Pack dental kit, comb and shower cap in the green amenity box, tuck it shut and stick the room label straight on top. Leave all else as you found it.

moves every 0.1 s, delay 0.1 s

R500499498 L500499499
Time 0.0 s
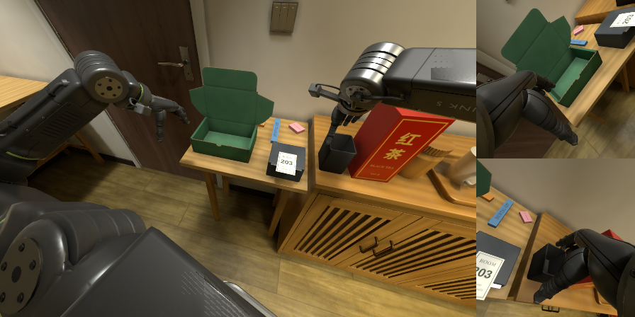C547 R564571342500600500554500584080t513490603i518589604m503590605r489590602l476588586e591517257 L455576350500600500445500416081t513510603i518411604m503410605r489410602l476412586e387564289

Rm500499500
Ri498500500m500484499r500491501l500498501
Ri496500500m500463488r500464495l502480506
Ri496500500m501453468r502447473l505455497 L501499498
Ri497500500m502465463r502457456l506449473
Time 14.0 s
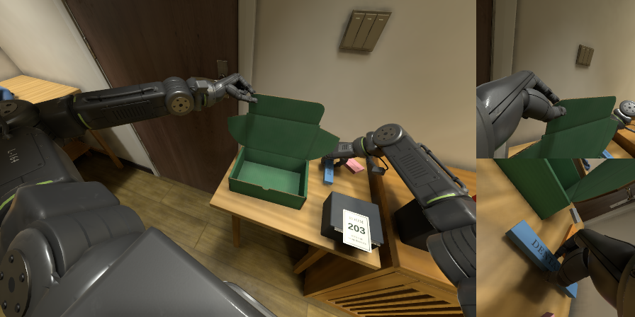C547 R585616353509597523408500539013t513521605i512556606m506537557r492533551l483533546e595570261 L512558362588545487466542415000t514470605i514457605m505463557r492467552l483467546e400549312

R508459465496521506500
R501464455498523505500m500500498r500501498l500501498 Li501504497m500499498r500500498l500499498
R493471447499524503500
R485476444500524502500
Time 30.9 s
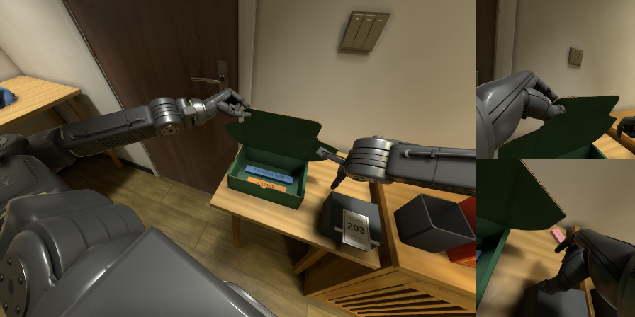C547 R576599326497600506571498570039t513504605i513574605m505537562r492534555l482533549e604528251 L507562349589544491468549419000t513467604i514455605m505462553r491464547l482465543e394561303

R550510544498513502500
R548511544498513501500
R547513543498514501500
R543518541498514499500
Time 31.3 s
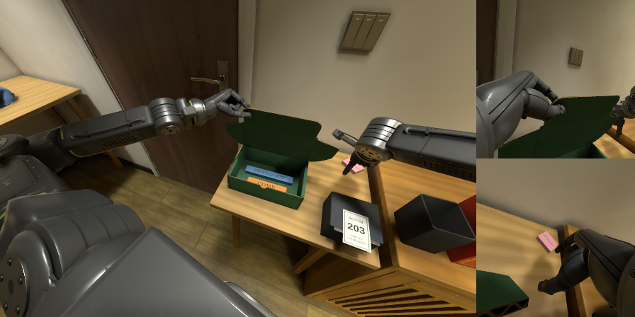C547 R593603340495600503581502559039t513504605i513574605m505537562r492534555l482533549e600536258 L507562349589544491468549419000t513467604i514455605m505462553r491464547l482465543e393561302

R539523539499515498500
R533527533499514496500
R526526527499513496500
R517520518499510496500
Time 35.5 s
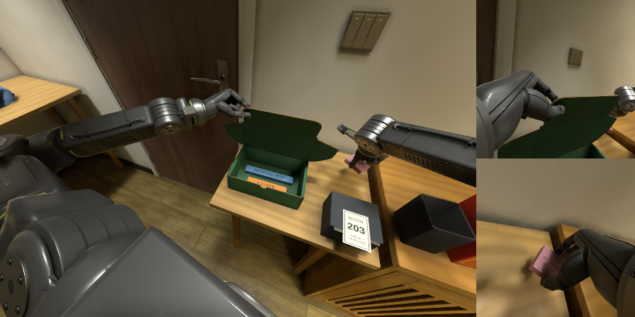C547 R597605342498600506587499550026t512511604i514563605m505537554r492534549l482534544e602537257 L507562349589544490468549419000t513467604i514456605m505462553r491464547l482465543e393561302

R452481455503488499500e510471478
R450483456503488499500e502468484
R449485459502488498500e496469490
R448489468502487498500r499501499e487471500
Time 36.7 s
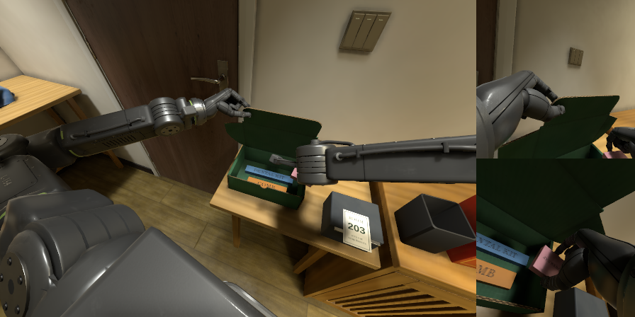C547 R544600329506599511550487585026t512511604i514563605m505538553r491536547l482535543e582524267 L507562349589544491468549419000t513467604i514456605m505462553r491464547l482465543e394561302

R468532520501488499500e490549522
R479534516501491500500t503518497e497553516
R486532511502494501500e499549511
R491525506e502541506
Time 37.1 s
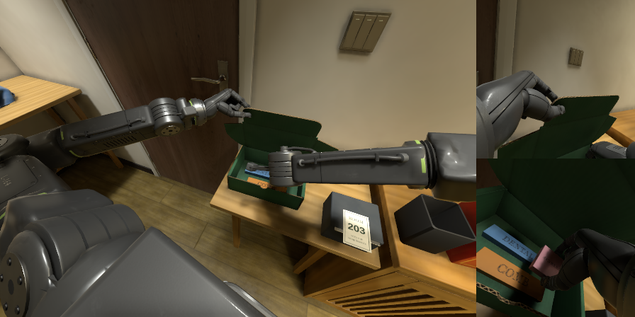C547 R533611336507599512538487592026t513511604i514563605m505538553r491536547l482535543e580539273 L507562349589544491468549419000t513467604i514456605m505462553r491464547l482465543e394561302

R494520503e502531503
R497516501e501526502
R499515500501500501500e501523501
R500510499t500517497
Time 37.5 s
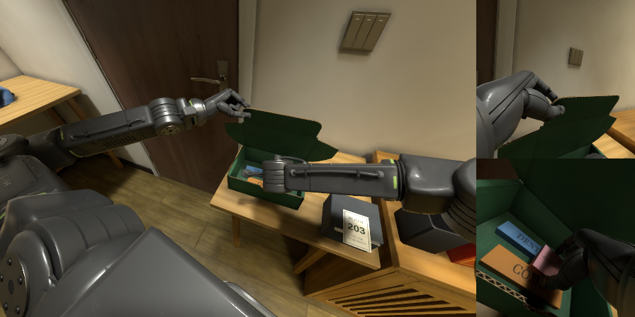C547 R530618337506599513536486592026t514511605i514563605m505538553r491536547l482535543e580549274 L507562349589544491468549419000t513467604i514456605m505462553r491464547l482465543e394561302

hold
hold
hold
L500499499504500498500t500485495i503517492m500500501l500500501
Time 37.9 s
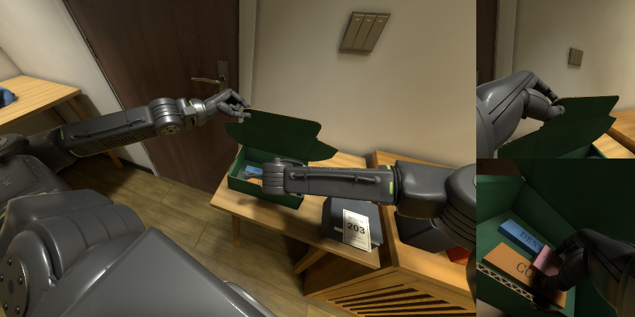C547 R530618338505599513537486592026t514512604i513563606m505538553r491536547l482535543e581550274 L507562349589544491468549419000t513467604i514456605m505462553r491464547l482465543e394561303

R501505499 L500500497508500497500t502475488i506526484r500500501
L499500496514500495500t502471485i506529481
L499501495518500493500t502471484i506529481m500500499r500500499
L499501494521499491500l500500499
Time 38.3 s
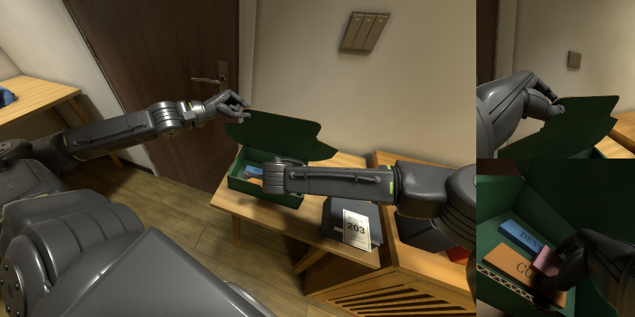C547 R530618338504599513537486592026t514512604i513563606m505538553r491536547l482535543e581550274 L507562349591541495470558424000t513466604i514457605m505462554r491464548l482465544e394568301

L499502493522499491500
L499502493523500491500
L499503493523500491500
L499504494523500491500
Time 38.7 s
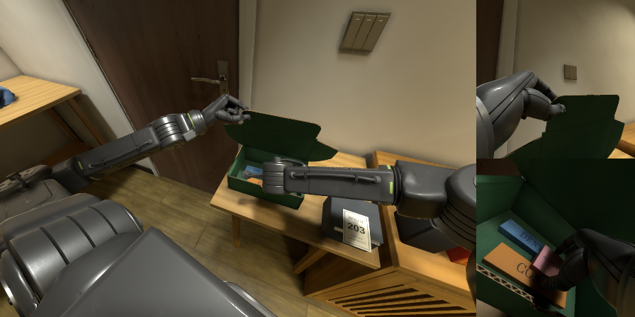C547 R530618338504599513537486592026t513512604i513563606m505538553r491536547l482535543e581550274 L507563348595532505477577441000t515466604i514456605m505462553r491464547l481465543e397582297

L500504497521500492500
L503504504519500493500
L506504513517500494500t498472485i507530480r500499500
L508508519516500494500
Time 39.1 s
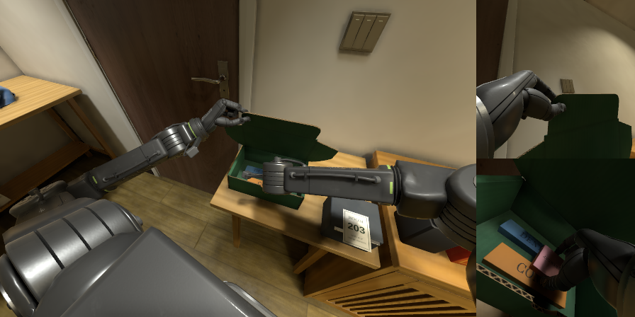C547 R531619338505599513537486592026t513512604i513563606m505538553r491536547l482535543e581550274 L507563348597521511485591461000t517465604i514456605m505462553r491464547l481465543e401590296

L509515521516500494500
L508523517517499493500t496475486
L506531512519499492500t495478487i507533479
L505534509521499492500t494481490
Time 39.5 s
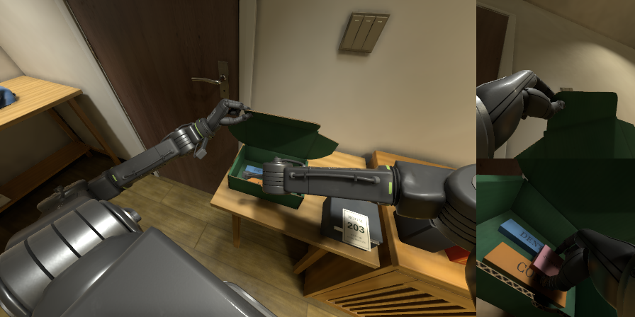C547 R531619338505599513537486592026t514512604i513563606m505538553r491536547l482535543e581551275 L509567354598510514492598480000t517460602i513452606m505462553r491464547l481465543e408596301

L504533508521500492500
L504528507520500493500
L504523506518500494500t499477487
L503516504t501475486i507533478
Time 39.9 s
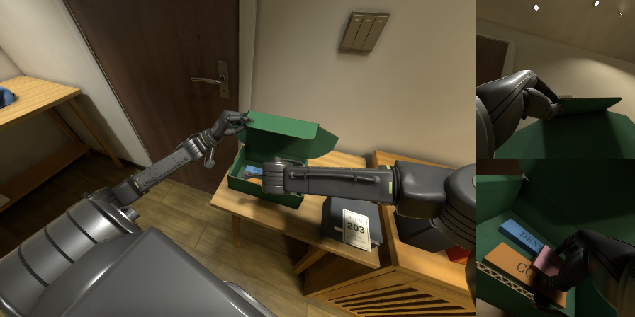C547 R530619338504599513537486592026t513512604i513563606m505538553r491536547l482535543e581550275 L510576356599497515503600504000t511464604i514455605m505462553r491464547l481465543e416604301

Lt501480490i505526485
L500501498500500501500t501493498i501509497
L498496494496500502500t501500500i500499500
L496491489492499504500t501501500i500499500
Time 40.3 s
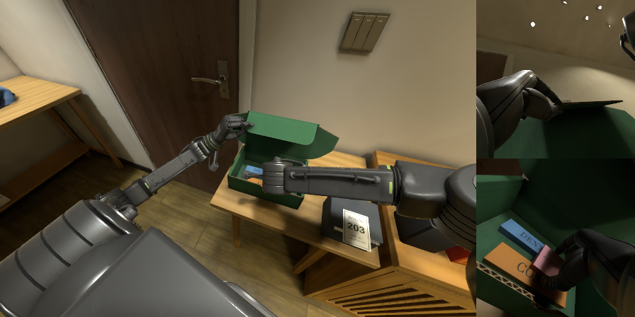C547 R530619338504599513537486592026t513512604i513563606m505538553r491536547l482535543e581550274 L510578356599493515505599511000t510465604i514454606m505462553r491464547l481465543e417604301

L495487486488499505500t501502500i500499500
L495483485484500506500t501503500i500499499
L495482485481500507500t501506500i500496499m500500501r500501501l500500501
L496482487481500507500t501511500i499490498m500500502r500500503
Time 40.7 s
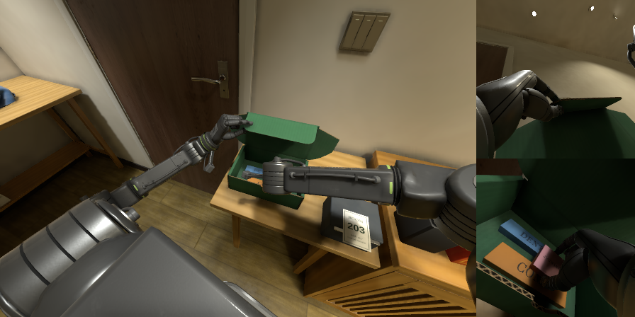C547 R530619338504599513537486592026t513512604i513563606m505538553r491536547l482535543e581550274 L508574352599501515499600498000t511468604i513451606m505462553r491464547l481465543e409600297

L497484489482500507500t501511501i499488499m500501506r500501504l500501503
Li499493500m500501504r500503504l501502505
Lt500504500i500499501m500501506r500502505
L500498498498500501500m500500505l500500503
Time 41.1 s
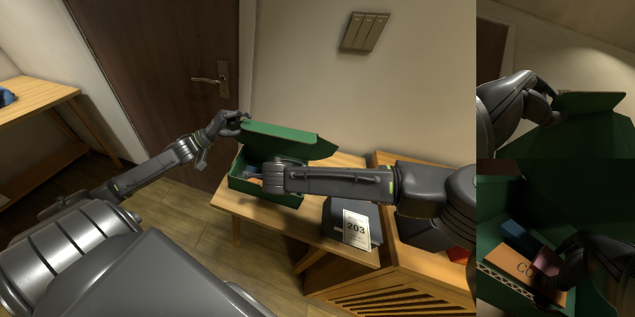C547 R530619338504599513537486592026t513512604i513563606m505538553r491536547l482535543e581550274 L507570349598511514492598480015t512479605i512440605m505463558r492466552l482467547e404596295

Ll500500501
Lr500500502l500500501
Ll501500501
R501503499
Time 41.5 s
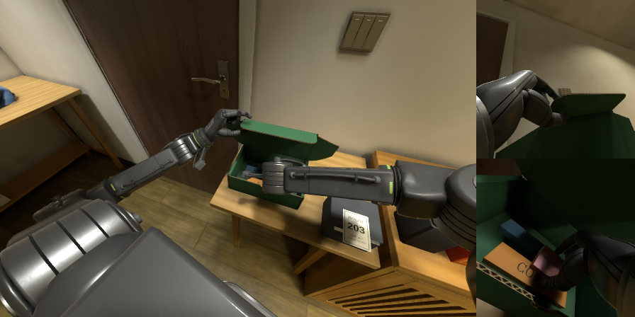C547 R530619338504599513537486592026t513512604i513563606m505538553r491536547l482535543e581550274 L507570348598511514492597479015t512479604i513441605m505464562r492466555l482467549e404595295

R501500499
R501498499t500508499i500490498 Ll500500501
Rt500501500i500500501
Rt500499500i500501500
Rt500499500i501501500
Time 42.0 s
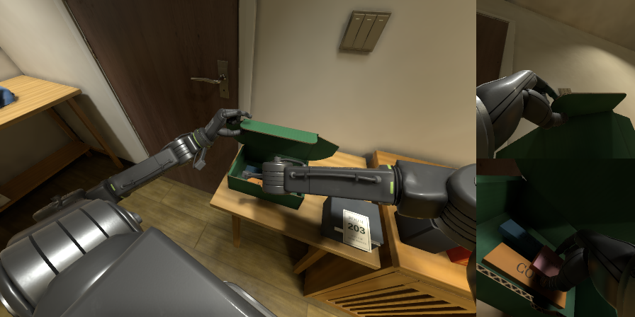C547 R530618337505599513537486592028t513511604i513565606m505538553r491536547l482535543e581550274 L507570348598511514492597479015t512480604i513441605m505464562r492466556l482467550e404595294

Rt500498500i500501500
Rt500498500i500502500
Rt500494500i500508499m500499503r500500502l500500502
Rt500496500i500506499m500500505r500499503l500499502
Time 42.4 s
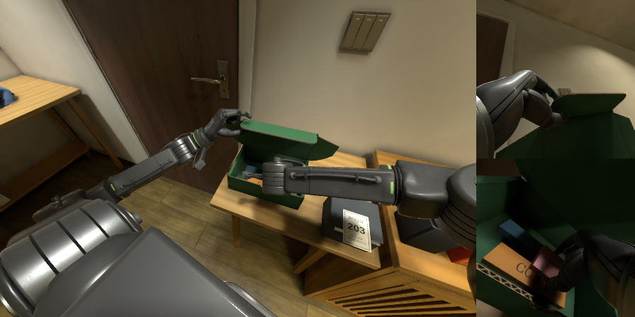C547 R530618337505599513537486592031t513508604i513567606m505538553r491536547l482535543e581550274 L507570348598511514492597479015t512480604i513441605m505464562r492466556l482467550e404595294

Rt500498500m500500505r500499506l501498505
Rm500500505l500499503
R501495498i499500500m500499504 L498499498t500497500i500503500
R502485498501500501500m500499503r500500502l500500501 L494499498t501493498i501508498m500500498r500500498l500500498
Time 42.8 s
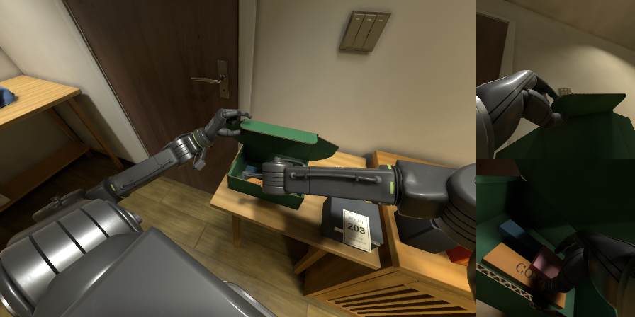C547 R530618337505599513537486592037t513505604i513572605m505537560r491535553l482533547e581550274 L507570348598511514492597479015t512479604i513441605m505464562r492466556l482467550e404595294

R509474494503501504500t500507500i500494500m500500502r500499502l501500503 L488498497499500500500t501500500i499501500m500500501r500500499l501500500
R519466488507502510500t499513500i500488500 L481498497t500502500i499498500m500500501r500499500
R530464483511503514500t499513500i500488500e548487468 L477499500495499501500m500500501r500500501l500500501
R538467481513503517500t500501500i500499500e553492460 L477502505490497502500
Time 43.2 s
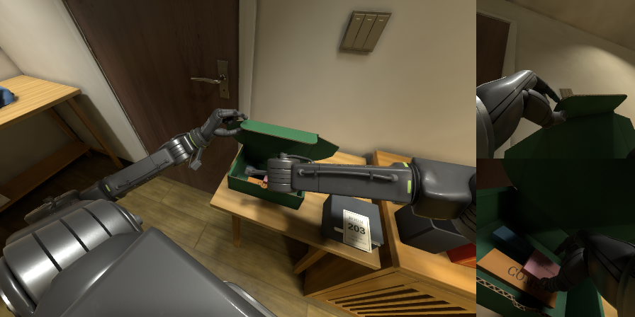C547 R534610335499598518539484591024t513514604i513564605m505537562r491534555l482533550e590546268 L502569348598512514492597478012t513478604i512443605m505464563r492466555l483467550e400592291

R542471481513503518500t501505499i501494499m500500499r500500499l500500499e553498454 L479505511485495502500
R545475481513504519500t500501500i500496500m500499500r500500501l500499500e552505448 L481507516481493503500
R546478481514504519500t500503500e549510443 L482509519479493503500
R546478481514504519500t500502501m500500501r500500501l500500501e545511439 L483509520478493504500
